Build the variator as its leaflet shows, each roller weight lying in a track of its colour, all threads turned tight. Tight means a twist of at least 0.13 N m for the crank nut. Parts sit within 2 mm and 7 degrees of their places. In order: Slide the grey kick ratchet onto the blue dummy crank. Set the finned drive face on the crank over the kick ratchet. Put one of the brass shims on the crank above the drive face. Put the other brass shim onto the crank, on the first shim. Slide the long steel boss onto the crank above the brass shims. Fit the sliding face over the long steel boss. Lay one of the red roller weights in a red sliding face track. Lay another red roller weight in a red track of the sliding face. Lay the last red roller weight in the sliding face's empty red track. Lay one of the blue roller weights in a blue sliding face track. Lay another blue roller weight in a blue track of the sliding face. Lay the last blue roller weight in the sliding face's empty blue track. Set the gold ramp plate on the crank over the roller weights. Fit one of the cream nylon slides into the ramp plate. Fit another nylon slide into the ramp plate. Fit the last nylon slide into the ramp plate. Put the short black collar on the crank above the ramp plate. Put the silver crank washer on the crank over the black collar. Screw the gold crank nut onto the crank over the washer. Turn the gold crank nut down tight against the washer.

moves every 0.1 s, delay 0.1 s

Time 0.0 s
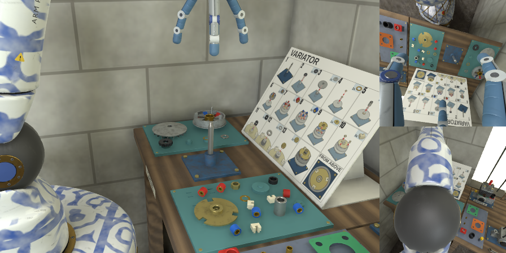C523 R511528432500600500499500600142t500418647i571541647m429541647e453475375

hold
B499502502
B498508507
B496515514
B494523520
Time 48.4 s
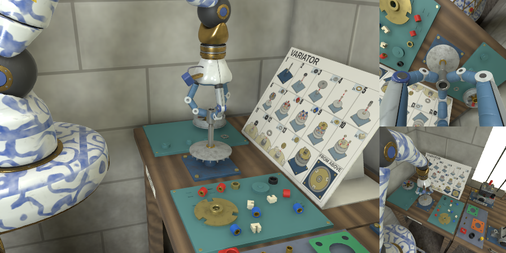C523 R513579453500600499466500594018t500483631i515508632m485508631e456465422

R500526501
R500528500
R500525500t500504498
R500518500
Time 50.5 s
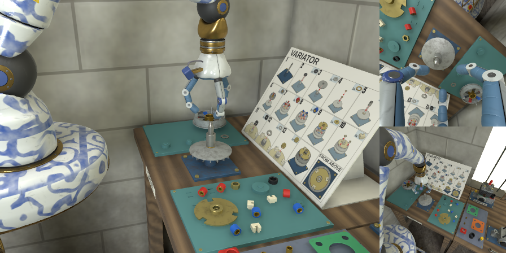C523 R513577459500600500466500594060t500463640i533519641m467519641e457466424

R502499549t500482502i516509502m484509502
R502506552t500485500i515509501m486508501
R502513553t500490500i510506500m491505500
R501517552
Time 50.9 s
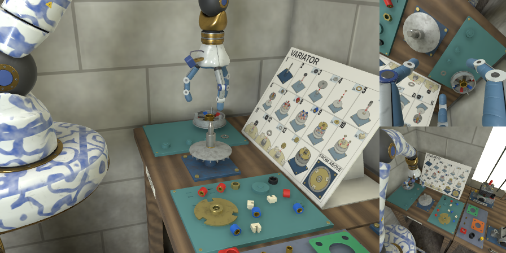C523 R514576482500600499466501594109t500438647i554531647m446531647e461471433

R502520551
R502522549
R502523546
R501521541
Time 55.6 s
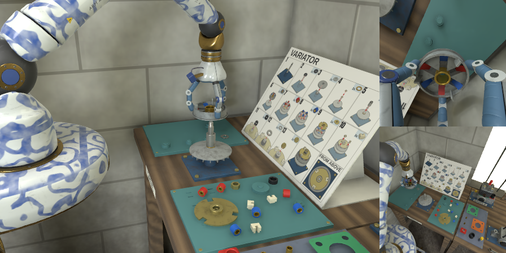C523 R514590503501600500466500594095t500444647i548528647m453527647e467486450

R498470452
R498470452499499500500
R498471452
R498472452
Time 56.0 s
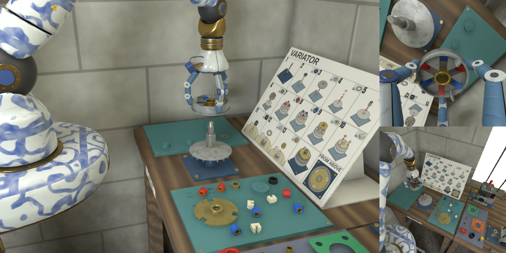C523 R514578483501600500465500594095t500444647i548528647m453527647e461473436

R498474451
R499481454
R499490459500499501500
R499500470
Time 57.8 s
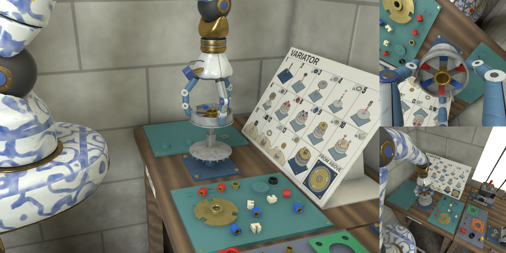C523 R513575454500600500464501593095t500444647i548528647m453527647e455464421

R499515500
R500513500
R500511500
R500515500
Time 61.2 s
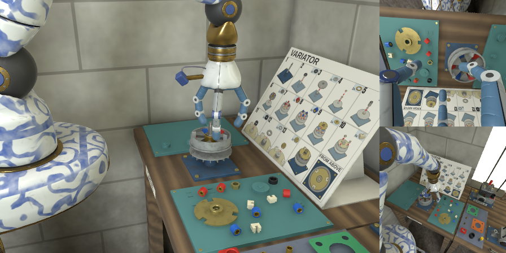C523 R516576434500600500522500598078t500447647i537522647m462522647e454463417

R504518477499525500500t500510500i489494500m511494500
R503523482499525500500t500512500i489494500m511494500
R503527488500524500500t500512500i490494500m510494500
R502528491500523500500t500513500i495497500m505497500
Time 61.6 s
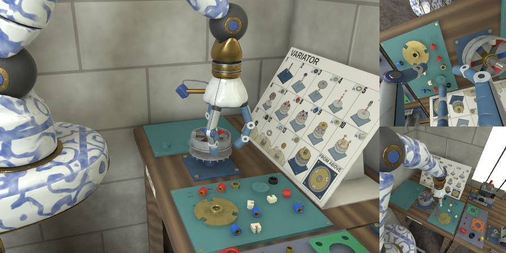C523 R518583424500600500555500583050t500460647i525514647m475515647e458466416

R501529494500522500500t500513500i496498500m504497500
R501527497500517499500t500505499i498499499m503498499
R500522498500511499500t500506497i490494496m511494496
R499515499500506500500t500503500i500499500m501500500
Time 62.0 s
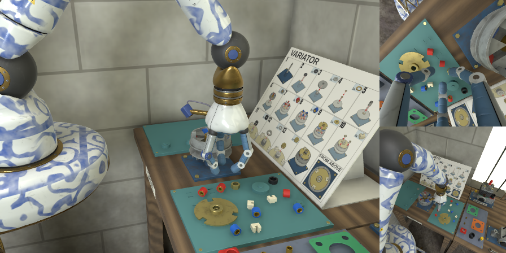C523 R519595421500600500578500562030t500474647i519511647m481511647e465471418

Rt500504499i497498498m503498498
Rt500510497i490495495m509494495
Rt500501501i503502501m497502501
R500500500t500500501i501501501m499501501
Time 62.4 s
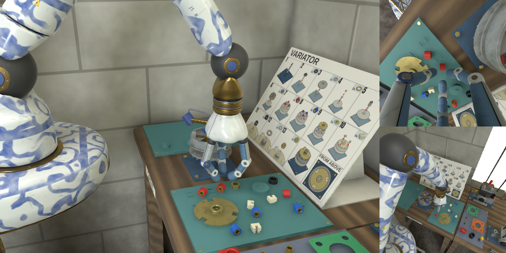C523 R519599421500600500582500558017t500480645i512507644m488507644e468473418

Rt500497502i508504503m492505503
hold
Ri504502502
hold
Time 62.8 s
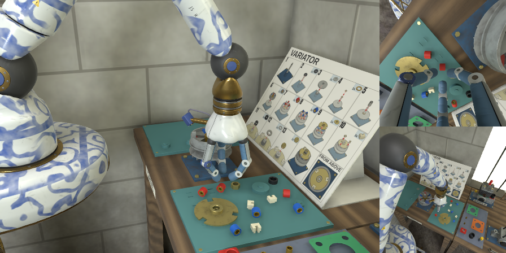C523 R519599421500600500581500558023t500480646i517509646m483510646e468473418

hold
R500504500
R500510500499501500500
R500514500
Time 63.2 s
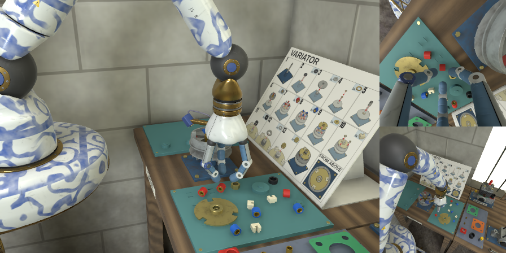C523 R519601421500600500582500558026t500479646i519511647m482511646e468473418

R499516500
R499512499
R500508499
hold
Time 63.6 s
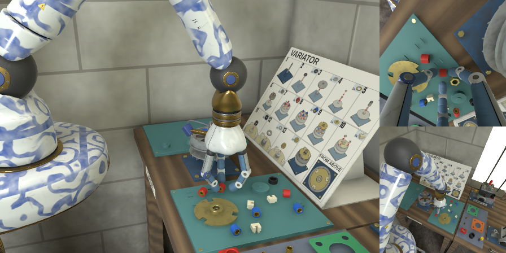C523 R518606421500600499582501557026t500479646i519511647m482511646e472476419

hold
hold
Rt500502500i497498499m501499500
Rt500504500i495497499m503498500
Rt500504501i495497500m503498501
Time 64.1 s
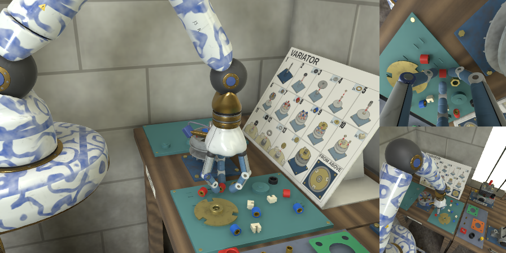C523 R519607421500600499582501557024t500481646i517510647m482510646e472477419

Rt500504500i496498500m503498500
Rt500505500i496498500m504498500
Rt500501500i499500500m504498500
Rm504498500
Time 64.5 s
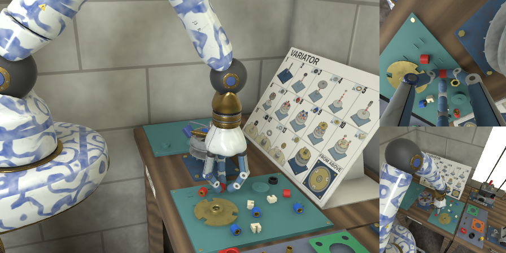C523 R519607421500600499582501557016t500484647i514508647m485508646e472477419

Ri500500499m504498500
Rm504497500
Rm504497500
Ri500499500m504497500
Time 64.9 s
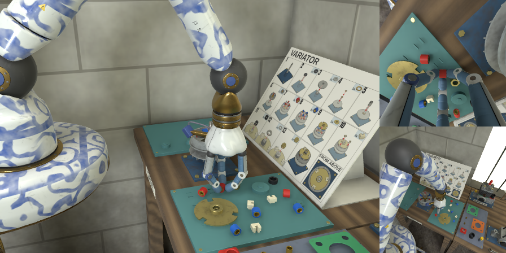C523 R519607421500600499582501557013t500484647i514509647m490505647e472477419

Rt500502499m501500500
Rt500505498i495497498m504498497
Rt500508496i491495495m508496494
Rt500507497m507495495
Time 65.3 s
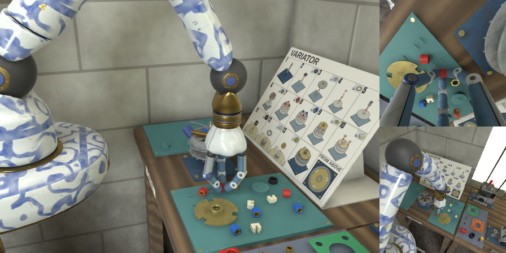C523 R519607421500600499582501557011t500485647i514508647m492505646e472477419

Rm506496496
Ri493495497
R500496500m506497497
R500491500
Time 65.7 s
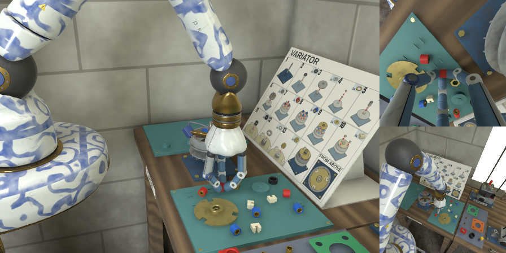C523 R519607421500600499582501557009t500486646i513508646m493504646e472477419

R500484502
R500477505500499500500
R499470511500492500500
R499466517500485500500
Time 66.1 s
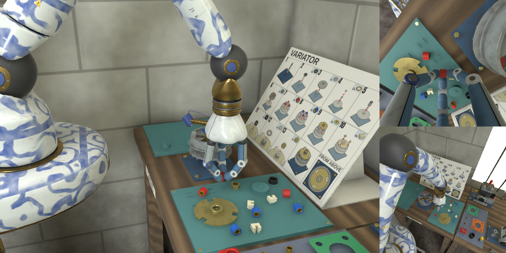C523 R519600422500600499582501558009t500486646i513508646m493504646e468473419

R500465523500476500500e480486504
R500467528500469500500t500507497i491494495m508495496
R499470530500467500500t500508496i490493494m509495495
R499472531500466501500m509495494
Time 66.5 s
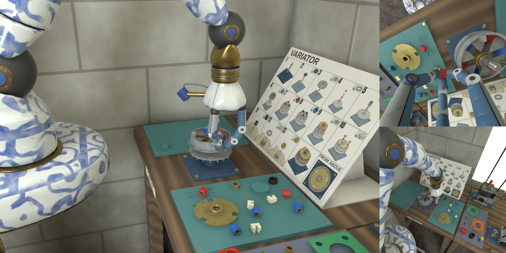C523 R518586431501600499558500581009t500486646i513508646m493504646e460467420

R500473533500466501500
R500476534500466501500
R499481536500466500500
R500488536501467500500
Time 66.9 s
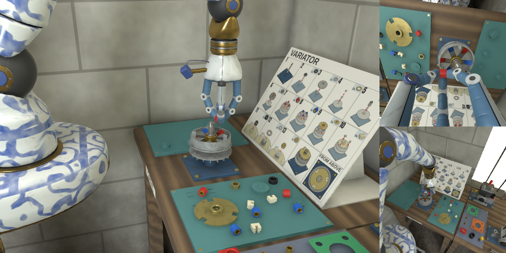C523 R518573447500600499505501600009t500486646i512508646m493504646e456465421

R500501531501473500500
R500514522500480500500
R499520512500489500500t500507497i492494495m507496496
R500517505t500505498i493495496m505497497
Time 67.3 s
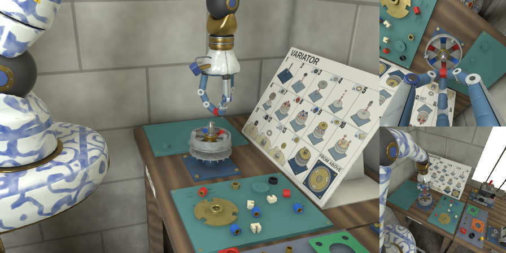C523 R518574458500600499471501596009t500486646i512508646m493504646e458467424

R500510501
hold
hold
hold
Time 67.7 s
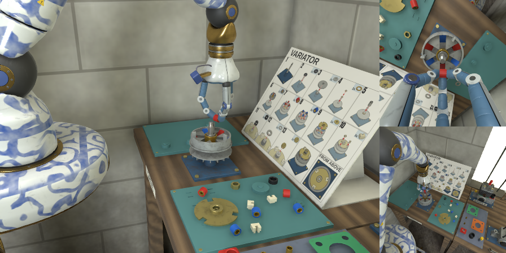C523 R518579460500600499468501595009t500486646i513508646m493504646e461469426

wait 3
R500506500500498500500
R500513499500496500500
R501519499500496500500
R501520500
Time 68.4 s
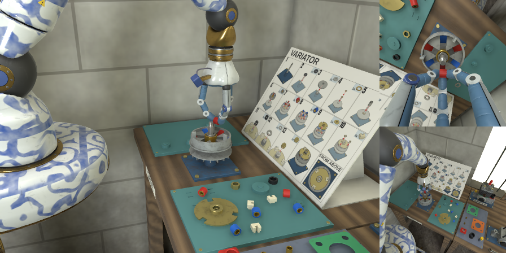C523 R518582459500600499466501594009t500486646i513508646m493504646e462470426

R500516500500499500500
R500510500
hold
R500501500
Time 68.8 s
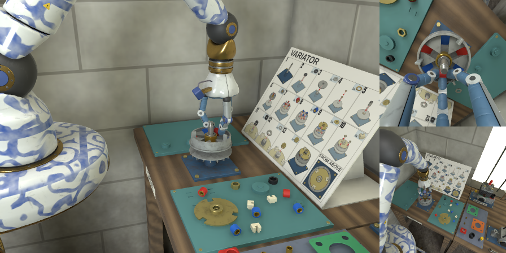C523 R518589459500600499463501593009t500486647i513508646m493504646e465473427

Rt500507497i493493496
Ri492493495m506497497
Rt500506497i493494496m505498498
Rt500505498i495496497m503498499
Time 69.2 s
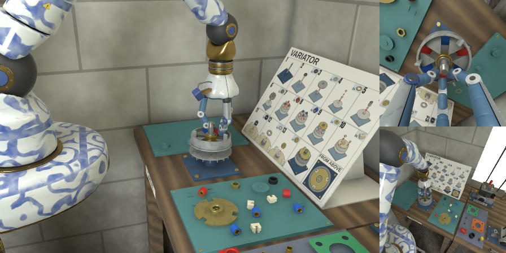C523 R518589459500600499464501593009t500486647i513508646m493504645e465473427

Rt500502499i498498499m501499499
Rt500499500i501500500m499500500
Rt500499500i501500500m499501500
Rt500498500i501501500m498501500
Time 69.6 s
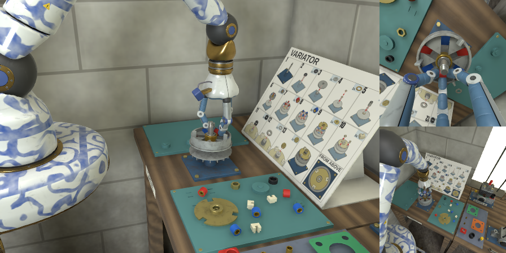C523 R518589459500600499464501593011t500484647i514508646m493504645e465473427

Rt500498500i502501500m497502500
Rt500497500i503501500m496502501
Rt500499500i502501500m495503501
Ri500500499
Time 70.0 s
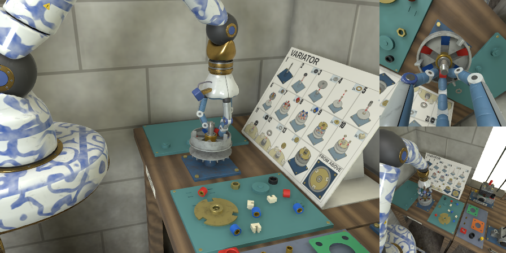C523 R518589459500600499464501593015t500482647i516510646m492504645e465473427

Ri498499500m495503502
R500499500m494503502
R500494500m494503503
R500486500m494503503
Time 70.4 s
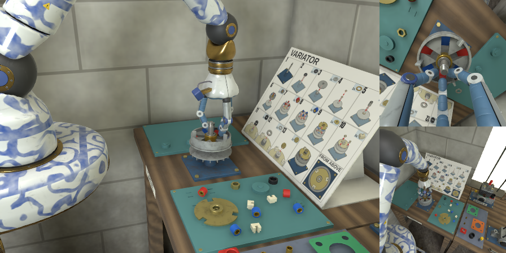C523 R518589459500600499464501593015t500482647i515509646m490505644e465473427

R500473499
R499462497500501500500m497502500
R498458492500506499500i501500500
R496462486499512498500
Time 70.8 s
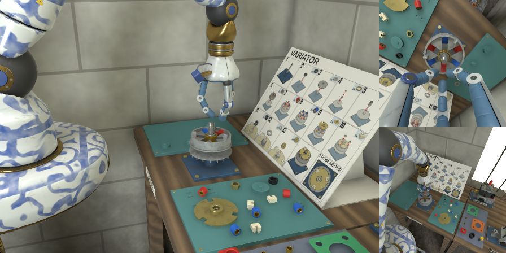C523 R518576458501600499465501594019t500482647i515509646m485508647e460468424

R494475479499520497500
R493489473499527496500
R491506467499531495500
R490519463499532494500
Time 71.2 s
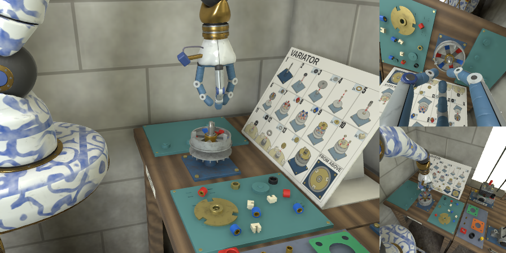C523 R515567448506600498497503600021t500482647i516509646m484509646e450462421

R489529461500532494500
R490535462500532494500
R490539464501532493500
R491540466502532492500
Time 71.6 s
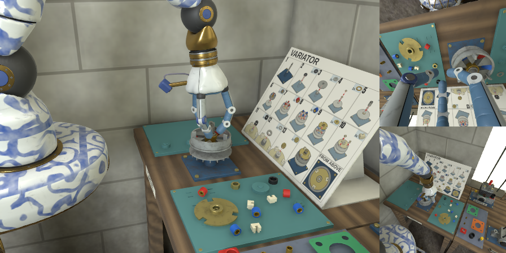C523 R511580432513599493544500590021t500482647i516509646m484509646e447460419

R491538469502531492500
R492535473502528493500
R494526480502521494500
R497516487501514496500
